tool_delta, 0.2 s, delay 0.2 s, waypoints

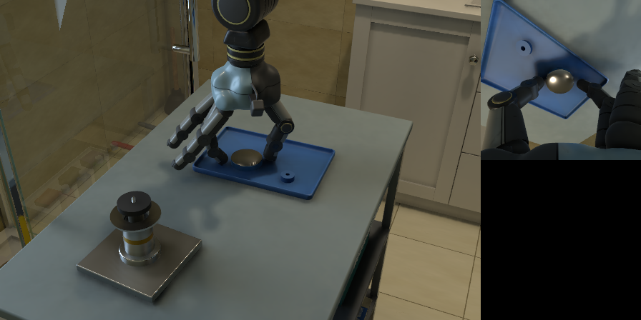R 8 585 880, 0 100 0, -99 0 -14, 63, tips 0 -45 176, 30 119 162, 0 41 178, -30 124 157. Camera 1462, 0 57 82, 100 0 0

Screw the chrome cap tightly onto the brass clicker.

R500499502500500500488t500507500i500507495m500493500r500501500
